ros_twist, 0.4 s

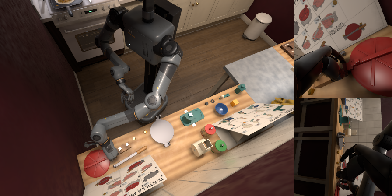R 388 124 88, 68 35 -64, -33 93 15, 18, tips 17 22 124, 26 70 125, 6 44 75, -13 40 66. L 689 292 17, 1 0 -100, -16 -99 0, 6, tips 16 -31 123, 25 -63 125, 6 -44 66, -13 -40 58. Base. Camera 654 507 1070, -36 -27 -89, -67 74 4

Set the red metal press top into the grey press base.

right_twist: {linear: {x: 0.000, y: 0.000, z: 0.000}, angular: {x: 0.00, y: 0.00, z: 0.00}}
right_gripper: {position: 0.018}
right_thumb: {thumb_x: 0.000, thumb_y: 0.000, thumb_z: 0.000}
right_index: {index_x: 0.000, index_y: 0.000, index_z: 0.000}
right_middle: {middle_x: 0.000, middle_y: 0.000, middle_z: 0.000}
right_ring: {ring_x: 0.000, ring_y: 0.000, ring_z: 0.000}
left_twist: {linear: {x: 0.007, y: 0.008, z: 0.026}, angular: {x: 0.01, y: 0.02, z: -0.06}}
left_gripper: {position: 0.000}
left_thumb: {thumb_x: 0.000, thumb_y: 0.000, thumb_z: 0.000}
left_index: {index_x: 0.000, index_y: 0.000, index_z: 0.000}
left_middle: {middle_x: 0.000, middle_y: -0.003, middle_z: -0.004}
left_ring: {ring_x: 0.000, ring_y: 0.000, ring_z: 0.000}
cmd_vel: {linear: {x: 0.000, y: 0.000}, angular: {z: 0.000}}
